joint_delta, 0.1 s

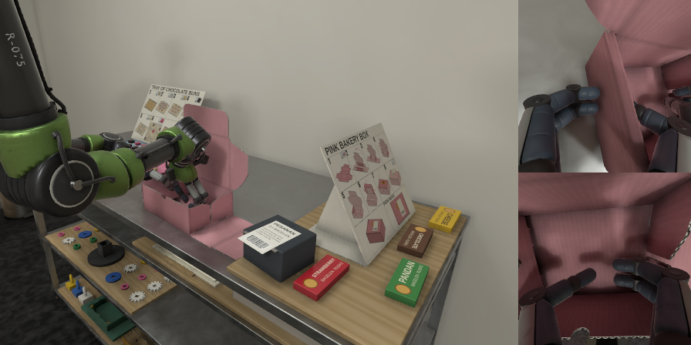R joints -18 1 93 38 -74 97, 492 -29 40, 20 2 -98, 3 -100 -1, 21, tips 0 -19 130, 12 18 131, -12 19 131. L joints 9 -4 81 75 -81 39, 520 108 33, 56 -47 -68, -28 -88 38, 21, tips 0 23 129, 12 -14 129, -12 -15 130. Torso joints 716. Base. Camera -11 -745 463, 69 63 -35, 68 -73 2

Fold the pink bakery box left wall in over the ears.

R499504433513552459501t500501500i500500500m500500500 L500501496502499498485t500495498i500504498m500505498 B500500500
